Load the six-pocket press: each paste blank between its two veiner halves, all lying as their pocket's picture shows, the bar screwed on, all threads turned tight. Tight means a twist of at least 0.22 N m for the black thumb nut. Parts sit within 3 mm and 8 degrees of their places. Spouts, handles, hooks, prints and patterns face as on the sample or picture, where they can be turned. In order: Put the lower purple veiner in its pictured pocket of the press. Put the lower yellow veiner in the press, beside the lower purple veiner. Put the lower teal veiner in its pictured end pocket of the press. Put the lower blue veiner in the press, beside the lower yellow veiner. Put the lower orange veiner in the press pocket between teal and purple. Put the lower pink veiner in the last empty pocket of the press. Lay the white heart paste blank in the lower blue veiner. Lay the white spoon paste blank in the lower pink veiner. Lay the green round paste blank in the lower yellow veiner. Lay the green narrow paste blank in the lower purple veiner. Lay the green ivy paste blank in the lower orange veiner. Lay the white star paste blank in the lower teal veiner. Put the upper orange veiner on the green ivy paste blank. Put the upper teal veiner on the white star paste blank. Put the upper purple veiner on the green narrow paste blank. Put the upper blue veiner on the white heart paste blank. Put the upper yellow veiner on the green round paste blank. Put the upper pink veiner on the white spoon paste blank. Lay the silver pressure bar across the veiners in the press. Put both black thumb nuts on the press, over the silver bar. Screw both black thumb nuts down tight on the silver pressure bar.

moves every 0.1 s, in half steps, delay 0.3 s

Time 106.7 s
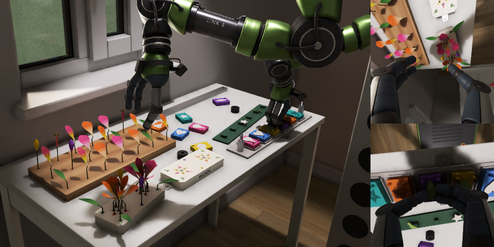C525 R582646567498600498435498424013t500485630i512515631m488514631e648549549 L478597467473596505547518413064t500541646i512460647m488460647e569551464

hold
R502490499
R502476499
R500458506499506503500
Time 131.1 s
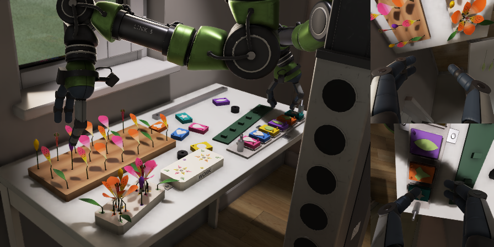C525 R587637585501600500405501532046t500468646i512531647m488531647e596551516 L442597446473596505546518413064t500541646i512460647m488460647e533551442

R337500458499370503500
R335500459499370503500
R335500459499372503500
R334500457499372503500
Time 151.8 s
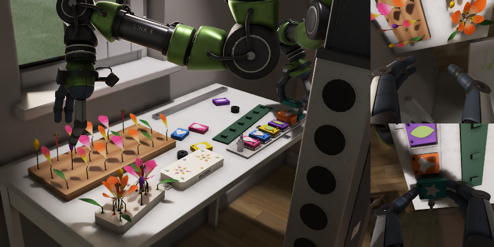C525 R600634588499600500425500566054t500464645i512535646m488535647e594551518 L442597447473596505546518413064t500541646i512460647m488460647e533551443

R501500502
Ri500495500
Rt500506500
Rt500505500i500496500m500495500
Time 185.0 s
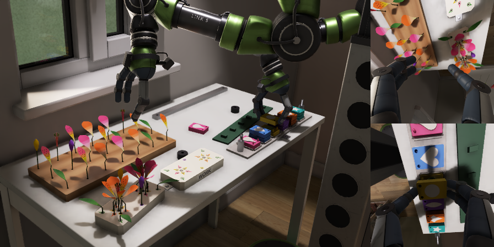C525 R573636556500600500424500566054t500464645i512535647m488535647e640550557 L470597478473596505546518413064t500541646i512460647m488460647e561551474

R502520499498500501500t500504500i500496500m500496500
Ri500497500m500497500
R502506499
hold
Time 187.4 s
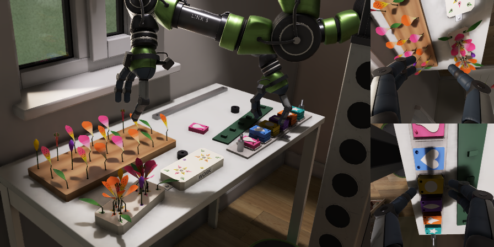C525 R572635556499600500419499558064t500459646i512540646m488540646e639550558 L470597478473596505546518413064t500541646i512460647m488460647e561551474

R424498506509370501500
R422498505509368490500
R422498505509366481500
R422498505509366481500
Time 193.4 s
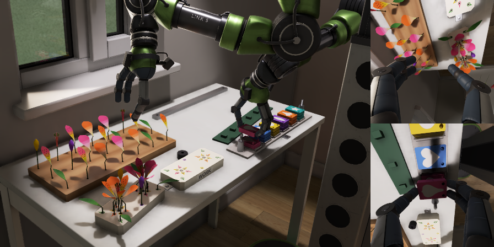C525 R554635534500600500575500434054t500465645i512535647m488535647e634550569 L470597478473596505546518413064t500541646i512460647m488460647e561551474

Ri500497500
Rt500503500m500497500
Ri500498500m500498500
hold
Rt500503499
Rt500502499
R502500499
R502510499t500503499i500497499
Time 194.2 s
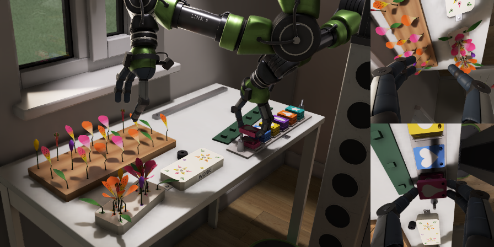C525 R554635533500600500575500434054t500464646i512535647m488535647e634550569 L470597478473596505546518413064t500541646i512460647m488460647e561551474

R502520499t500505499i500496499m500496499
R502526499t500506499i500495499m500495499
R502526499
R500522500
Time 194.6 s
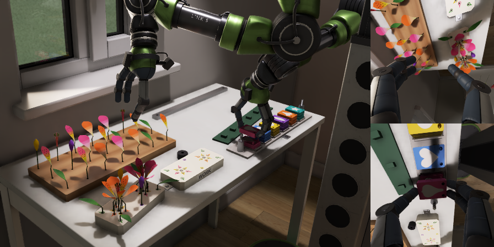C525 R554636533500600500575500434054t500464645i512535647m488535647e633550569 L470597478473596505546518413064t500541646i512460647m488460647e561551474

R503518501
R501512502
Rt500505500m500496500
R502502499
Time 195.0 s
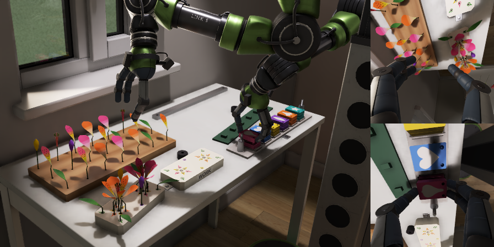C525 R554640533500600500575500434053t500465645i512535647m488535646e632551568 L470597478473596505546518413064t500541646i512460647m488460647e561551474

R502500499
Ri500496500
Rt500504500i500497500m500497500
Rt500503500
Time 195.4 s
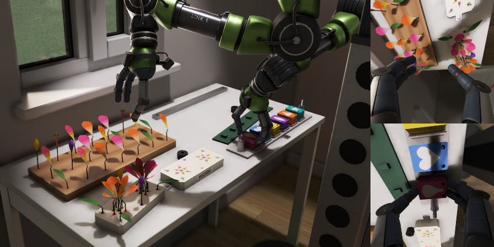C525 R554641533500600500575500434053t500465645i512535647m488535647e632551568 L470597478473596505546518413064t500541646i512460647m488460647e561551474

Rm500498500
Ri500498499
Rt500503499
Rt500502500i500498500
Rt500501500i500499500m500499500
R502498499t500499500i500500501m500501500
Rt500498500i500502500m500502500
Rt500497500i500503500m500504500
Rt500496500i500505500m500505500
Ri500504500m500504500
Ri500502500m500502500
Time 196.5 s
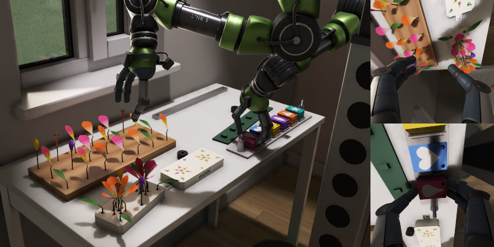C525 R554641533500600500575500434056t500463646i512536647m488536647e632551568 L470597478473596505546518413064t500541646i512460647m488460647e561551474

R500498500
R500486500
R500472500
R497460512
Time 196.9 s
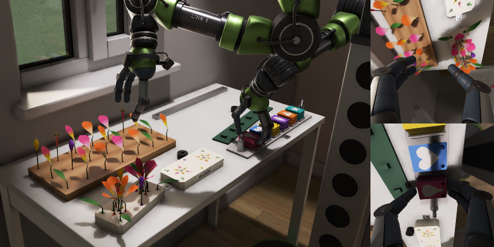C525 R554641533500600500575500434064t500459646i512540647m488540647e632551568 L470597478473596505546518413064t500541646i512460647m488460647e561551474

R488458529
R472468562
R457480594
R443492622
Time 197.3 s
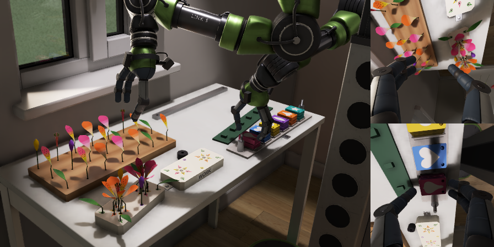C525 R554637534500600500575500434064t500459646i512540647m488540647e633550568 L470597478473596505546518413064t500541646i512460647m488460647e561551474

R435498638
R431498646
R429498651
R429498651
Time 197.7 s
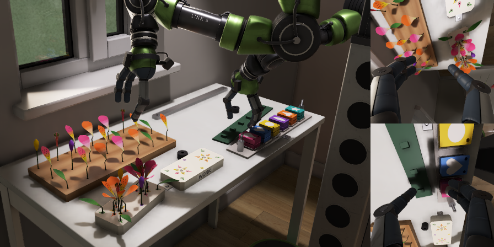C525 R547634549501600499575499434064t500459646i512540647m488540647e636550566 L470597478473596505546518413064t500541646i512460647m488460647e561551474

R428498654
R428498654
R428498654
R427498652
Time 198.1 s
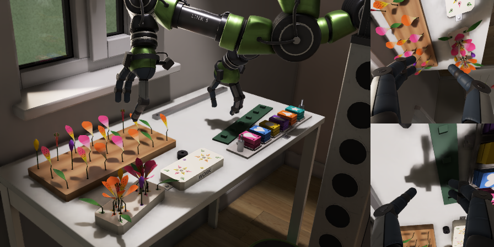C525 R536634572501600499575499434064t500459646i512540647m488540647e632551560 L470597478473596505546518413064t500541646i512460647m488460647e561551474

R429498651
R434498641
R442498629
R455508599
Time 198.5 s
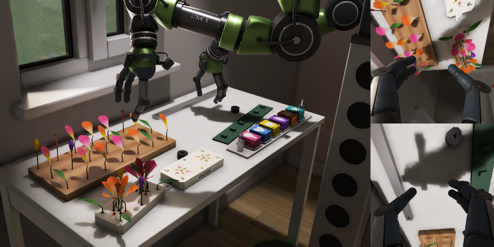C525 R524634596500600499575499434064t500459646i512540647m488540647e618552560 L470597478473596505546518413064t500541646i512460647m488460647e561551474

R470520569
R483522537
R494516518
hold
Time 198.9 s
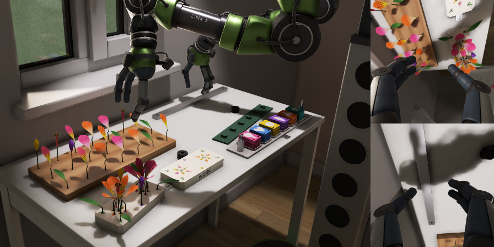C525 R515635616500600499575499434064t500459646i512540647m488540647e602549568 L470597478473596505546518413064t500541646i512460647m488460647e561551474

R501500502501500502500
hold
hold
hold
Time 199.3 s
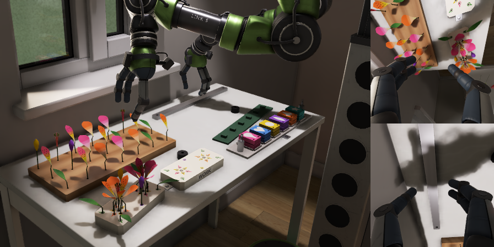C525 R513637619500600500575500434064t500459646i512540647m488540647e597548571 L470597478473596505546518413064t500541646i512460647m488460647e561551474

R498522496t500507500i500493500m500493500
R495544493t500512500i500488500m500488500
R494556492t500512500i500488500m500488500
R497554493t500505499i500496499m500496499
R498540496t500515496i500488497m500488497
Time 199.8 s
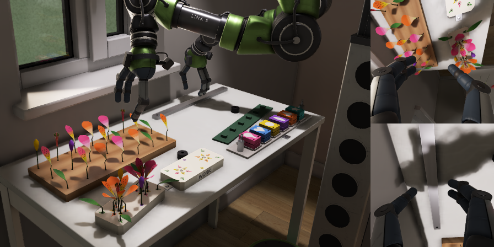C525 R513639619500600500575500434058t500462646i512537647m488537647e597548572 L470597478473596505546518413064t500541646i512460647m488460647e561551474

R501530497t500504499i500496499m500496499
R502516499t500512497i500490498m500490498
Rt500495502i500503501m500503501
Rt500494502
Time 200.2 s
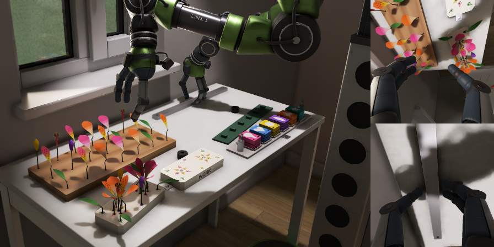C525 R512647618500600500575500434033t500476644i512525645m488525646e592546574 L470597478473596505546518413064t500541646i512460647m488460647e561551474

Rt500492503i500505502
Rt500496501
Rt500497501
Rt500505500i500495500m500496500
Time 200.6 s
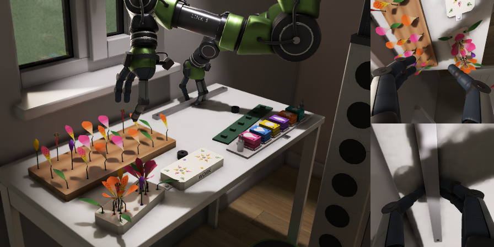C525 R512649618500600500575500434034t500474645i512525646m488525646e590545575 L470597478473596505546518413064t500541646i512460647m488460647e561551474

hold
Rt500506500i500495500
Rt500505500i500495500m500496501
Rt500501500i500499500m500499501
Rt500511496i500491497m500493498
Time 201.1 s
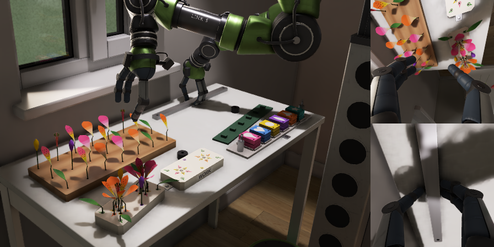C525 R512648618499600500575500434032t500475646i512523647m488524646e590545575 L470597478473596505546518413064t500541646i512460647m488460647e561551474

Rt500514494i500489496m500490496
Rt500512495i500491497m500492497
R502490499t500512495i500490497m500491497
R502474499t500515494i500487496m500489496
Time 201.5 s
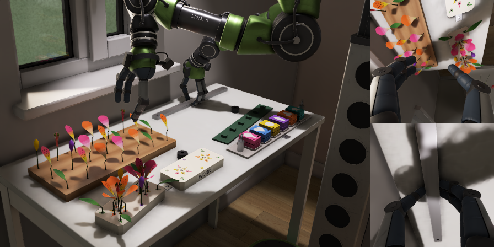C525 R512648618500600500575500434025t500479645i512521647m488521647e590545575 L470597478473596505546518413064t500541646i512460647m488460647e561551474

R507452495t500516493i500486495m500487495
R516428487t500517493i500484495m500486495
R537424469
R561438448t500517493
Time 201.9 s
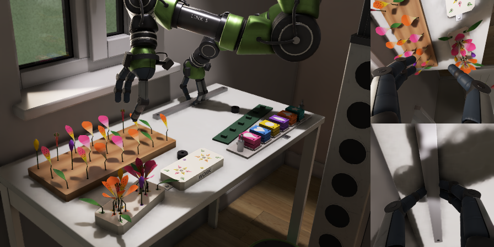C525 R512648618500600500575500434022t500481644i512520646m488521646e591546574 L470597478473596505546518413064t500541646i512460647m488460647e561551474

R582460431
R594476419
R599482415
R602486413t500516494m500487496
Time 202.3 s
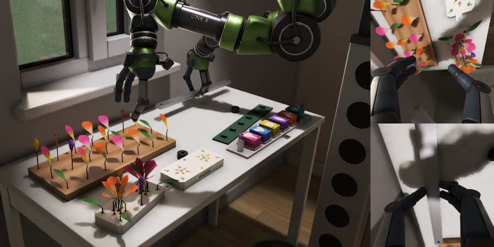C525 R516638615499600500575500434022t500481644i512520646m488520646e602549568 L470597478473596505546518413064t500541646i512460647m488460647e561551474

R602486413
R604486413
R602486413
R604486413
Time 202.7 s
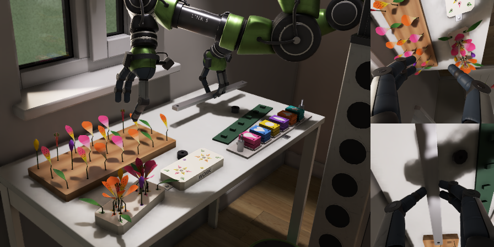C525 R531634602499600500575501434022t500481644i512520646m488520646e621552559 L470597478473596505546518413064t500541646i512460647m488460647e561551474

R604486413t500515495i500486495m500488496
R603486411
R602486412
R603486411t500514495
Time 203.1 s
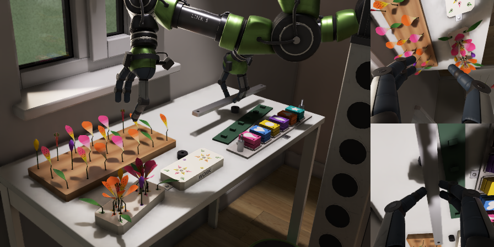C525 R547633588499600500575501434022t500481644i512520646m488520646e640549554 L470597478473596505546518413064t500541646i512460647m488460647e561551474

R599488415i500487495m500489497
R592488424t500513495
R572490439m500490497
R551492457t500512496i500488496
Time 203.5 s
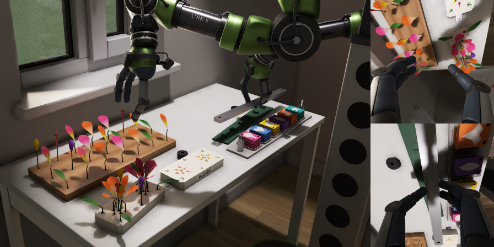C525 R564631573499600500575501434022t500481645i512520646m488520646e658544558 L470597478473596505546518413064t500541646i512460647m488460647e561551474

R532494473
hold
Rt500512496m500491497
Rt500511496i500489496
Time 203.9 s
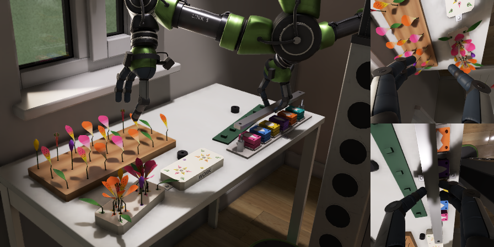C525 R576629563499600500575501434022t500481645i512520646m488520646e666539573 L470597478473596505546518413064t500541646i512460647m488460647e561551474

hold
hold
hold
hold
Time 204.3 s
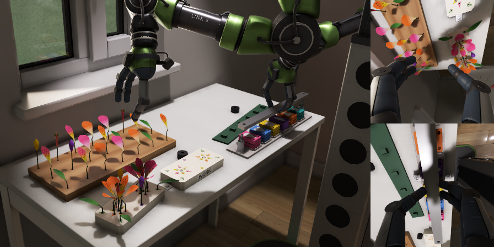C525 R578629561499600500575500434023t500481645i512520646m488520646e666538576 L470597478473596505546518413064t500541646i512460647m488460647e561551474

R498508496
R496516495499502498500
R496526495
R497528497
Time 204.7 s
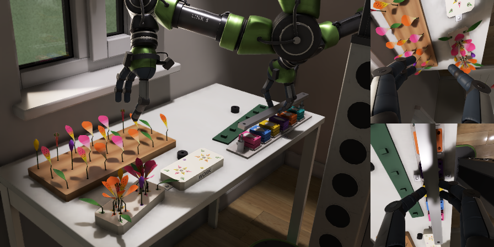C525 R578629561500600500575500434023t500481645i512520646m488520646e666538576 L470597478473596505546518413064t500541646i512460647m488460647e561551474

R499528498
R500524500
R502520499
R502518499
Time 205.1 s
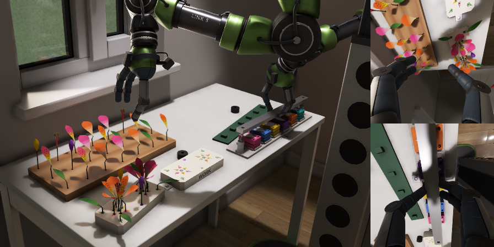C525 R578633561500600500575499434023t500481645i512520646m488520646e664540575 L470597478473596505546518413064t500541646i512460647m488460647e561551474

R502516499
R500512500
hold
R500502500
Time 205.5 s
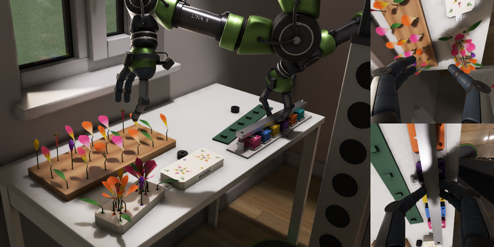C525 R578637561500600499575499434023t500481645i512520646m488520646e662541575 L470597478473596505546518413064t500541646i512460647m488460647e561551474

hold
hold
R502500499t500508497i500491497m500494498 L509510507497506499500t500496500i500504500m500504500
R502498499t500503499i500497499m500498499 L519522520496514495500t500488500i500511500m500512500
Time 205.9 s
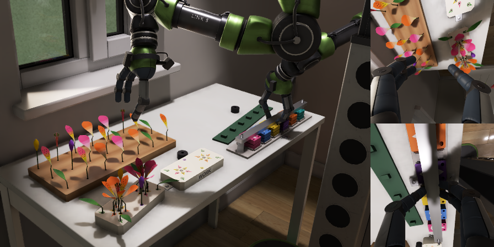C525 R578638561500600500575499434023t500481645i512520646m488520646e662541574 L470597478473596505546518413064t500541646i512460647m488460647e561551474

R502484499t500499500i500501500m500501500 L536544539492528492500t500492499i500506499m500506499
R500468500501502502500t500498500i500502500m500502500 L553564558489540489500t500498500i500502500m500502500
R497458503501514502500t500497500i500503500m500503500 L567580572486550487500t500497500i500502500m500502500
R494458511502532499500t500494500i500505500m500505500 L575590579485556485500t500485497i500512498m500512498
R486470523502562499500t500494500i500505500 L576594583487560484500t500497500i500503500m500503500
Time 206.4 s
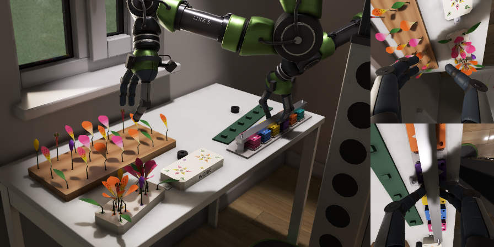C525 R578638561500600500575499434025t500479645i512521646m488521646e662541574 L472600481475597505541515410048t500533646i512467647m488467647e562550473

R477482533500592500500 L576596583489562483500t500492498i500507499m500507499
R471494540500616500500t500497500i500502500 L576598583490562482500t500505501i500498501m500498501
R469498546500630500500m500501500 L576596583492562482500
R468498548502636499500 L572590578495556483500
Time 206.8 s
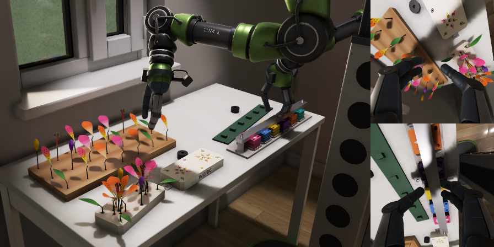C525 R577632562500600500565500424034t500474645i512525646m488525646e662541574 L483614493484599503514505401034t500524644i512474646m488474646e565550467

R467498551501638497500 L564578569497550484500
R467498551501638497500 L548560551499538487500
R467500551501638497500 L534540535501526491500
R467500551502638499500 L519522518500514496500
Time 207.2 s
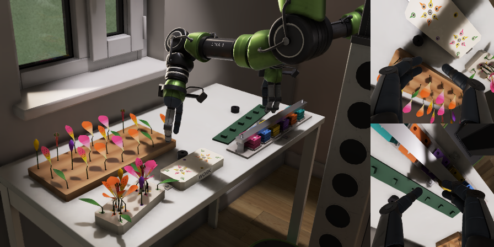C525 R572631569499600499503499400038t500472645i512527646m488527646e653546565 L496629506494600501481499402039t500529645i512472647m488472647e560550464

R467498551501638502500
R469498550499638513500 L503502503
R471498549499638524500
R473500548501640528500
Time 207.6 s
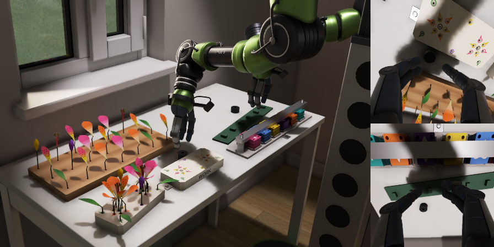C525 R567631577499600500433499426039t500472645i512527646m488527646e638550558 L502637513500600500464500407040t500529645i512472647m488472647e557550465

R471498549499640524500
R472498551494638516500
R470498552489638509500
R467498551484638498500
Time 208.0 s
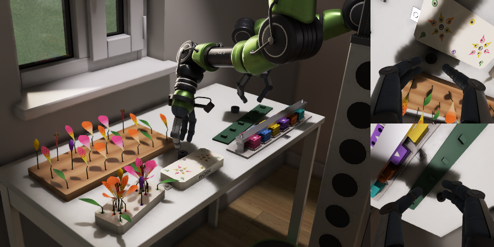C525 R561631585490599502401490492039t500472645i512527646m488527646e629551557 L502638513500600500463500407040t500529645i512472647m488472647e556550465

R467500551480636489500
R470508547478628483500
R474516541480614483500
R482528529486586487500
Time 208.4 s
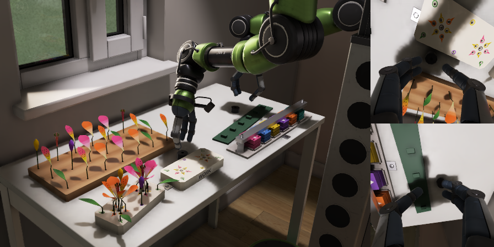C525 R556631593487599508424485564039t500472645i512527646m488527646e622552559 L503638513500600500463500407040t500529645i512472647m488472647e556550465

R489534520492558492500
R495528509498532496500
hold
hold
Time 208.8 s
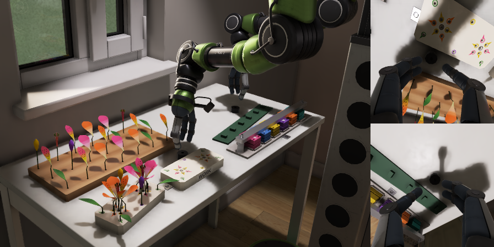C525 R552634600499600501478499598039t500472645i512527646m488527646e613551566 L502638513500600500463500407040t500529645i512472647m488472647e556550465

R502500499501500502500
hold
hold
hold
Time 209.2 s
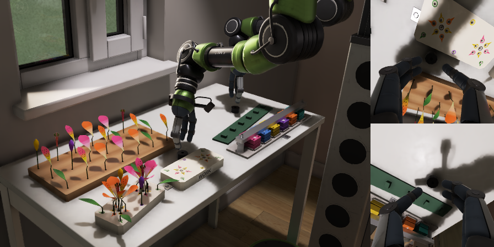C525 R551637601501600500492500600039t500472645i512527646m488527646e611551567 L503638513500600500463500407040t500529645i512472647m488472647e557550465

R502520499 L502520499500502500500
R502540499500498500500 L503538501
R502552499 L503550501
R502550499 L503548501
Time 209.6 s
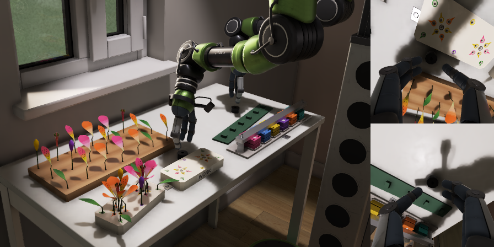C525 R551637602500600500492500600039t500472645i512527646m488527646e611551567 L502638513500600500463500407040t500529645i512472647m488472647e556550465

R502538499 L502538499
R504526498 L502526499
R502514499
L502506499
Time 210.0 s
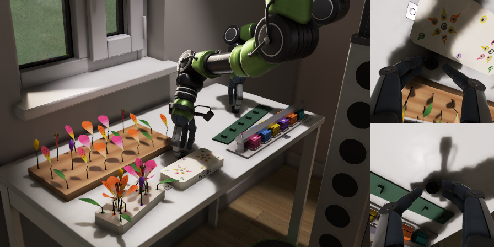C525 R551645602500600500491500600039t500472645i512527646m488527646e609550570 L503645514500600500462500407040t500529645i512472647m488472647e555551467

hold
hold
hold
Rt500503500i500496500m500497500 Lt500497500i500504500m500504500
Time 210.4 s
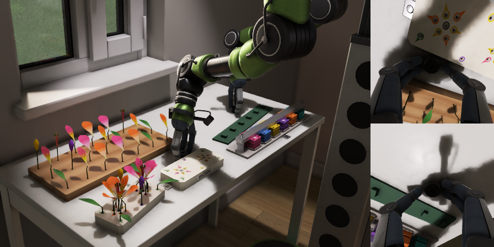C525 R551648602500600500491500600039t500472645i512527646m488527646e607550571 L503648514500600500463500407040t500529645i512472647m488472647e554551468

Rt500504500i500495500m500496500 Lt500491500i500505500m500505500
Lt500496500i500505500m500505500
Rt500504500i500495500m500496500 Lt500496500i500505500m500505500
Rt500504500i500496500m500496500 Lt500496500i500505500m500505500
Rm500496500 Lt500493498i500505498m500505498
Rm500499500 Lt500498500i500503500m500503500
